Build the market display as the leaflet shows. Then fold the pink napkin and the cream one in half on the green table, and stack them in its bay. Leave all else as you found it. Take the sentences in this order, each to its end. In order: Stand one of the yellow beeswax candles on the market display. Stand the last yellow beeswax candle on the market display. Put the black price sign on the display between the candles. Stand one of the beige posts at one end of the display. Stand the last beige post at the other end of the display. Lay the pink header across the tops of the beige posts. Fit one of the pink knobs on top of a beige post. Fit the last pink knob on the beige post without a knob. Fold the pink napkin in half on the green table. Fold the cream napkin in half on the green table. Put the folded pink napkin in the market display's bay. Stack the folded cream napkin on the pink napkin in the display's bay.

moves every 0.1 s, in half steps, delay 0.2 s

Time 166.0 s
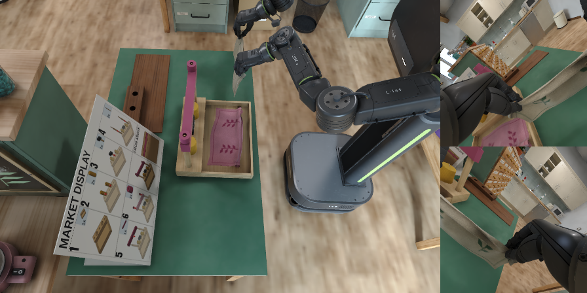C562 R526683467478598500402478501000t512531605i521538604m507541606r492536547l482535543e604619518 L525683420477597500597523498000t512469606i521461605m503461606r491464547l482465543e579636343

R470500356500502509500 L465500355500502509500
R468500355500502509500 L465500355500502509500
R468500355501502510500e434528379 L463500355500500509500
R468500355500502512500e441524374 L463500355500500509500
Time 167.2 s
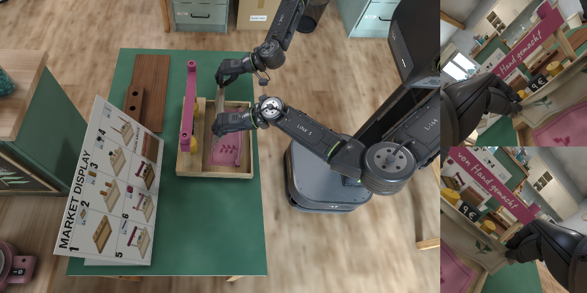C562 R507686406465594501406465504000t512531605i521538604m507541606r492536547l482535543e581630465 L505686358464593501593536496000t512469605i521461605m503461606r491464547l482465543e596632307

R523574483 L523574478499500502500
R548576496500500500500 L548574492
R564572501499500497500e511538506 L564570496500498496500
R570566502498500495500e509532512 L570566497
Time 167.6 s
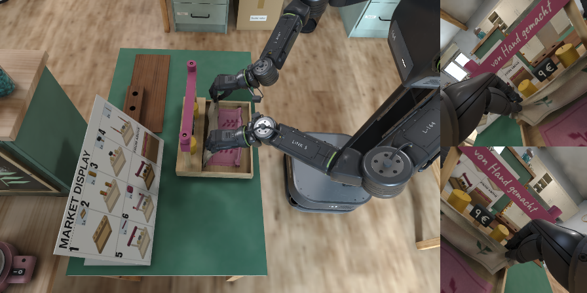C562 R505695399463593502407463504000t512531605i521538604m507541606r492536547l482535543e583637458 L503696352463593501593537496000t512469605i521461605m503461606r491464547l482465543e598638307

R570562502499500493500e509528512 L570562497499500493500
R565556502499500493500e510528510 L567556498499500493500
R558548502499500493500 L558548498499500493500
R549540502499500493500 L550540500499500493500
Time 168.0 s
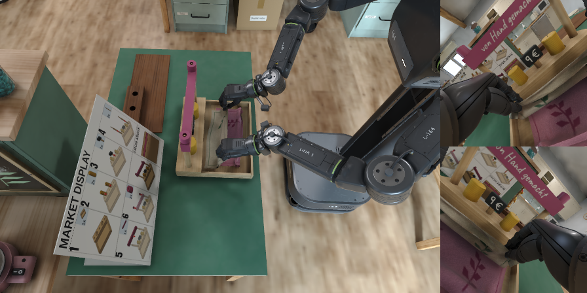C562 R515706399466594501406466504000t512531605i521538604m507541606r492536547l482535543e585642460 L513706351465594501594535496000t512469605i521461605m503461606r491464547l482465543e603642304

R538528502 L537528500
L523518499500500496500
hold
R505502503
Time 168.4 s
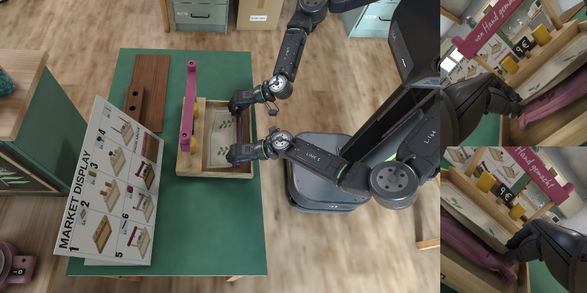C562 R523712399469595501405469504000t512531605i521538604m507541606r492536547l482535543e586645461 L520712351468595501595532496000t512469605i521461605m503461606r491464547l482465543e606644303

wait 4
L501498503
R502500505 L502498505
hold
hold
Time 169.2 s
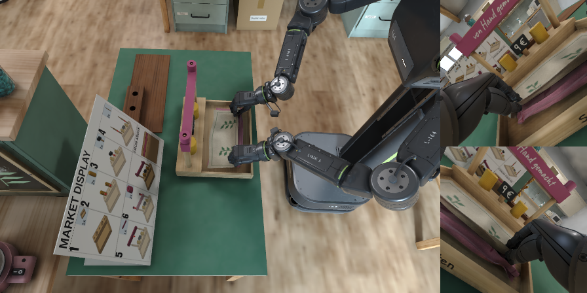C562 R523713399469595501405469504000t512531605i521538604m507541606r492536547l482535543e586645462 L521713351469595501595531496000t512469605i521461605m503461606r491464547l482465543e606644303

R503498504
hold
hold
Rt502518494 L502496501
R501496503t501510496i499501500m499500498r500499501l500500501 Lt501490496i499499500m502502498r500500501l500500501
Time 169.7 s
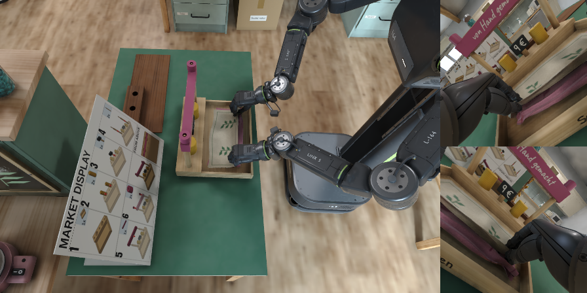C562 R523713400469595501405469504000t512531605i521538604m507541606r492536547l482535543e586645462 L521713351469595501595531496000t512469605i521461605m503461606r491464547l482465543e606644303

R501494503t501494499i500515502m499513500r500498505l501499504 L502494501t501506499i500486502m502487500r500502505l501502503
Rt500483499i500524501m500522500l501497505 L502494501t500517499i501475501m501475499r500502507l501502504
R502494501t500480500i500524500m500523500l501498506 L502494501t499521500i499476500m501474500l501502506
R502492501t500486500i499516499m499514500r500500502 L502492501t500515500m501484500r500500504
R502486501499500493500r500500502 L501484503499502493500i499494499
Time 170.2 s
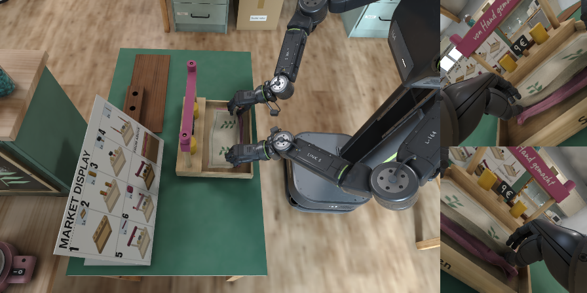C562 R523712400469595501405469504028t512519605i521559606m507560605r492534552l482532548e586645462 L521712351469595501595531496028t513481605i521440606m505440605r491466553l482467547e606644303

R504476502500500484500i499502500 L503474504500502484500t500501500l500500501
R506458501499500477500r500500502 L506456501499500477500r500500501
R513442501499500472500e483454514 L515440501499500472500
R526424503498500470500r500500502e481442522 L529422497498500470500
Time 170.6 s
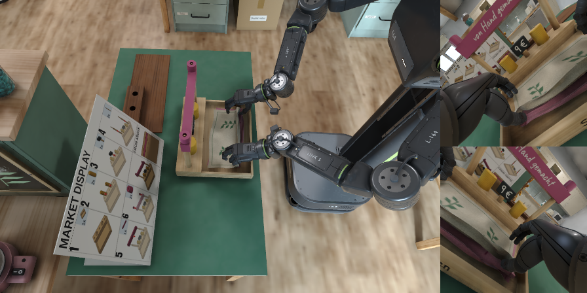C562 R523710400475597501403475504040t513513604i520566605m505566605r492534554l483532550e585643463 L521709351475597501597525496040t513487605i520434605m506434605r491466555l482467550e605641302

R537408507499500468500 L541408493498500467500
R551402523499500472500 L552404476499500472500
R559404542e491428566 L558406457499500481500e542434452
R562412557e495414572 L560414444
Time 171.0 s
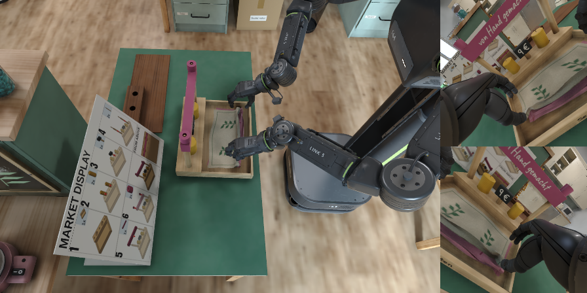C562 R528698400490600500401490504040t513513604i520566605m505566605r492534556l483532550e582634468 L526697350490600500599510496040t513487605i520434605m506434605r491466555l482467550e605631298

R561424563e499406568 L557424438
R550440555e502416554 L545442447
R536458543e503434536 L533458461
R521478528e503460520 L519478478
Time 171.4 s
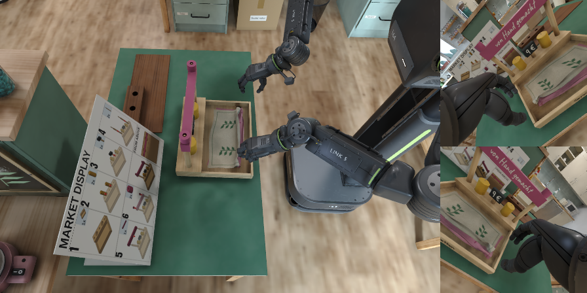C562 R537685408494600500400494504040t513513604i520566605m505566605r492534556l483532550e582621479 L535685341494600500600506496040t513487605i520434605m506434605r491466555l482467550e615623290

hold
R505494507 L504494497
hold
hold
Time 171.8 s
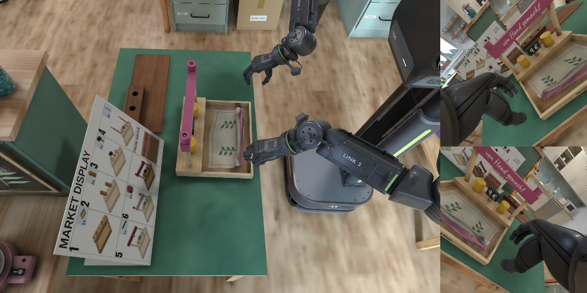C562 R540683412494600500400494504040t513513604i520566605m505566605r492534556l483532550e582616481 L537683338495600500600505496040t513487605i520434605m506434605r491466555l482467550e618621288

R504498502
R502502501t500503500i500497500m500497500 L501500503t500497500i500503500m500503500
R492514493t500509500i500492500m500491500e495498484 L492512510t500491500i500508500m500509500
R481528485t500512500i500488500m500488500 L483526518t500488500i500512500m500512500
R469546474t500511500i500488500m500488500 L471546532t500488500i500512500m500512500
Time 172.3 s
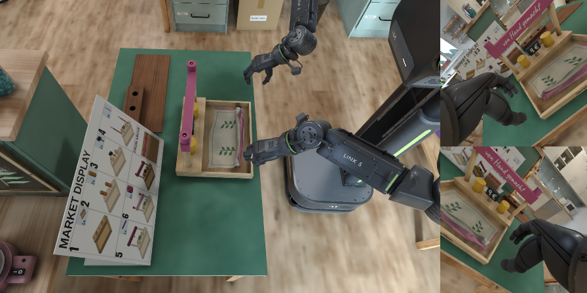C562 R540683412495600500400494504038t513514604i520564605m505564605r492534556l483532550e582616481 L537683338495600500600505496038t513486605i520436605m506435605r491466555l482467550e618621288

R457562465t500511500i500489500m500494500 L460560540499500502500t500491500i500509500m500508500
R451572460t500503500i500495500m500494500 L453570547t500495499i499502500m499503499r500500499
R450576459501500503500t500504500i500496500e497556430 L453574549t500499500i499502500m499502500r500501500
R452576462t500502499m500497499e500554429 L456574547501500503500t500498500m500501500
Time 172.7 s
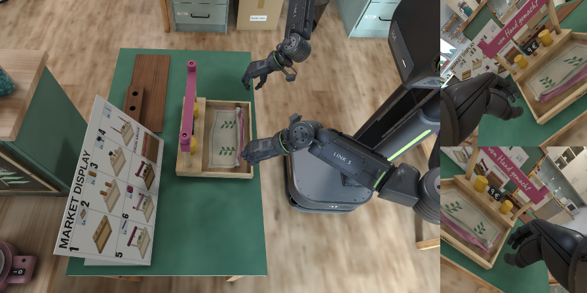C562 R535690407495600500400495504011t513527605i520550605m505552606r492534556l483532550e581620473 L532690342495600500600505496011t513473605i520449605m506448605r491466555l482467550e610626293

R457574465t501508498i499495499m500496498r500500498l500501499e503554431 L459574541t500494498i500504499m500504499r500500499l500500499
R467570477t500501500i500499500m500499500r499500500l500501500e506552444 L470570529t500499500i500501500m500501500r500499500l501500500
R478564486t500504499i499498499m500497499r500500499 L479564518t500495498i500503499m500503499
R491554495t499498501i500502500m500501501r500500501l500500501 L491552509499500502500t500501501i500501501m500500501r500500501l500500501
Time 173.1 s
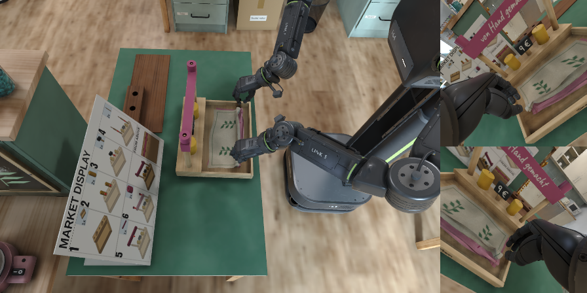C562 R527701401494600501400494504002t513532603i520546605m505547604r492534555l482533549e581628463 L525701349494600500600506496005t513469604i520451605m505451605r491466555l482467549e603632301

R500544500 L501542503t500498500i500501500m500501500
R509534500 L508534502t501494498i500503499m500503499r500500498l500500498
R512530502 L513530501t500502500i501500500m500501500r500501500l501500500
R513526501 L513526501t500503501i500499501m500499501r500500501
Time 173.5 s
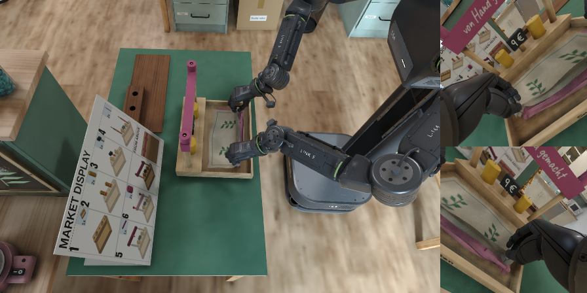C562 R525710400494600501400494504004t513531604i520548605m505547605r492534555l482533550e582634460 L523710350494600500600506496003t513468604i520452605m505452605r492466556l482467550e601637303

R512526502 L513524501i500498501m500498501r500500501l500500501
R511522501 L511520501e497506505
R508518502 L508516502
L506510501
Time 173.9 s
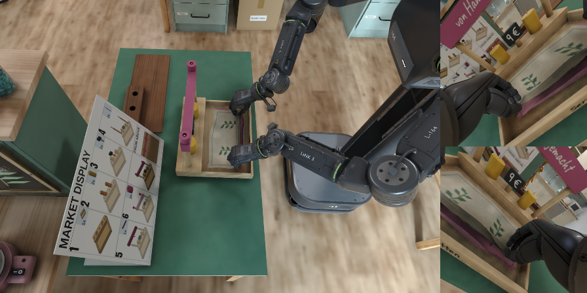C562 R527714400494600501400494504005t512531604i520548605m505548605r492534556l482533550e583637460 L524714350493600500600507496005t513469604i520452606m505452605r492466556l482467550e602639304

hold
hold
R504500502
hold
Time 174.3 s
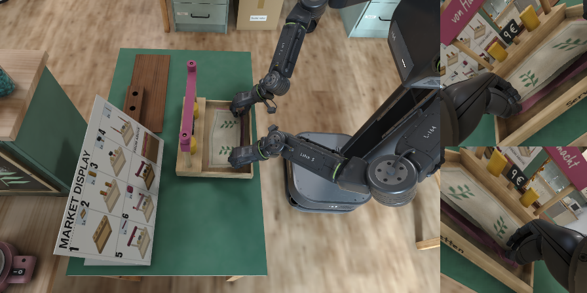C562 R527716400494600501400494504005t512530604i520548605m505548605r492534556l482533550e583637459 L525716350493600500600507496005t513469605i520452606m505452605r492466556l482467550e602639304

hold
R504492502t500497500i500503501m500503500 L504492502t500502500i500498500m500498500
R504486502499500502500t500490500i500510501m500510500 L504486502t500508500i500492500m500491500
R505478503t500484500i500516500m499517499 L505478503t500513500i500487500m500483499
R506470501m500513500 L506470501t500513500i500487500m500486500
R511454501t500493500i500507499m500507500e492468511 L509454500t500509500m500492500
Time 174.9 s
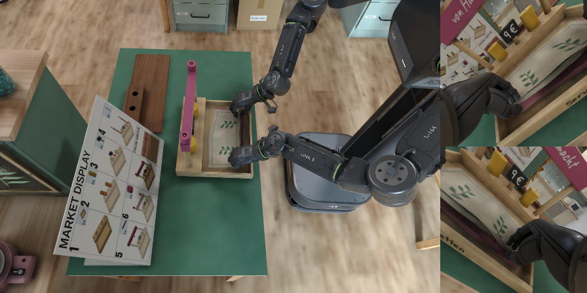C562 R527715400493600501400493504016t512525605i520554606m505554605r492534556l482533550e583637460 L525715350493600500600507496014t513473605i520447605m505447605r492466556l482467550e602638303

R512436502e490456518 L513436501
R515418501498500499500e489446524 L515418501
R517404507499500497500e490438531 L518404496
R530398521e492432548 L528398481501500498500
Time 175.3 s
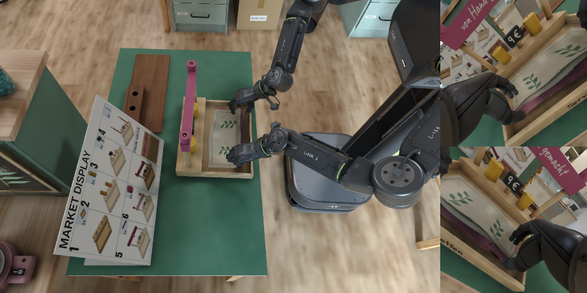C562 R529708400493600500400493504036t512515605i520564605m505564605r492534556l482533550e582631463 L526708350493600500600507496035t513484605i520437606m505436605r492466556l482467550e603634300

R541398541e497432564 L540398460
R555406558499500497500e503432582 L550406443
R558416564e508438582 L553416436
R551436557 L546436445
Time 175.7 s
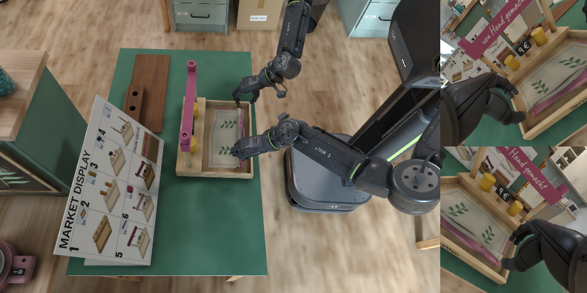C562 R533694403494600500400494504036t512515605i520564605m505564605r492534556l482533550e581621472 L530693346494600500600507496036t513485605i520436606m505436605r492466556l482467550e610626293

R538456543 L536454460
R524474527e506470526 L520474477499500497500
R512488516 L511488488
L505494496
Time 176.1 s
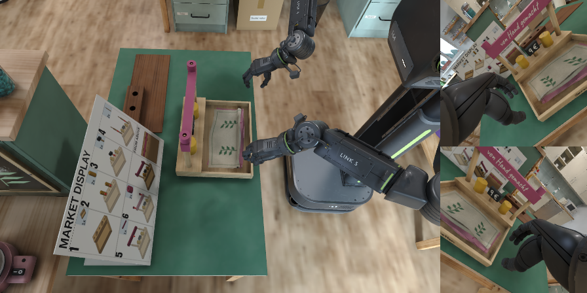C562 R540684411494600499400494504036t512515605i520564605m505564605r492534556l482533550e582614481 L537684338494600501600506496036t513485605i520436606m505436605r492466556l482467550e619622288

hold
hold
hold
hold
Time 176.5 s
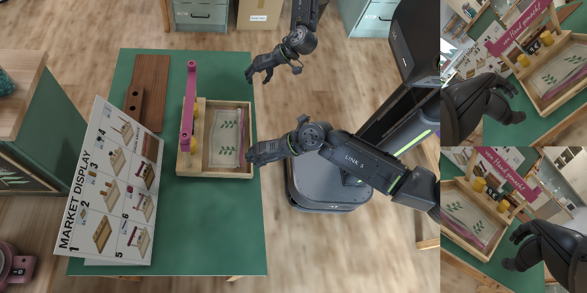C562 R541683412495600499400495504036t512515605i520564605m505564605r492534556l482533550e582612481 L538683337495600500600505496036t513485605i520436606m505436605r492466556l482467550e619621288

hold
hold
hold
hold
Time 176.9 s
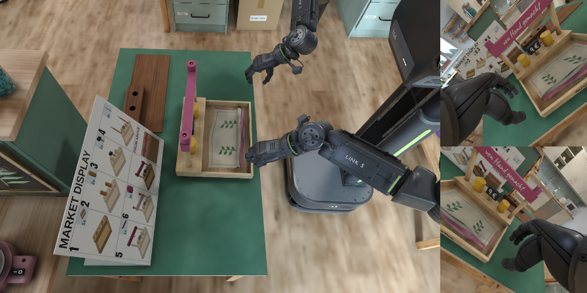C562 R541683412495600500400495504036t512515605i520564605m505564605r492534556l482533550e582612481 L538683337495600500600505496036t513485605i520436606m505436605r492466556l482467550e619621288

hold
hold
hold
hold
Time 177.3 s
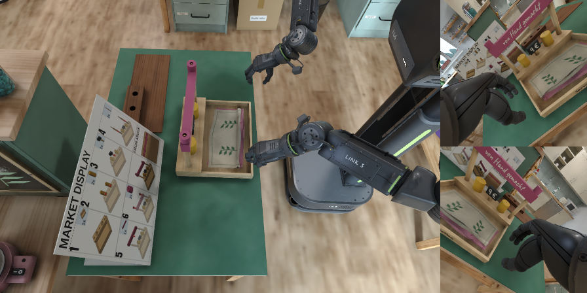C562 R541683412495600500400495504036t512515605i520564605m505564605r492534556l482533550e582612481 L538683337495600500600505496036t513485605i520436606m505436605r492466556l482467550e619621288

done
